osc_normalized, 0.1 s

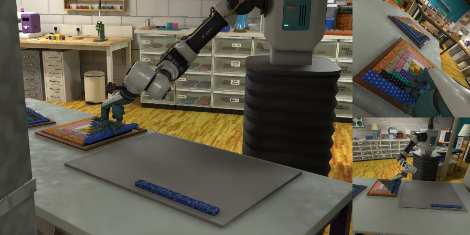R 287 -583 884, -3 -5 -100, -53 -85 6, 18, tips 15 30 125, 25 62 126, 6 63 125, -10 42 58, -22 41 53. Base. Camera 1633 -177 1316, -95 -14 -27, -15 99 0

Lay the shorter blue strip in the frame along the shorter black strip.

[-0.015, -0.018, -0.016, 0.000, 0.000, 0.000, 0.93, 0.000, 0.000, 0.000, 0.000, 0.000, 0.000, 0.000, 0.000, 0.000, 0.000, 0.000, 0.000, 0.000, 0.000, 0.000, 0.000, 0.000, 0.000]
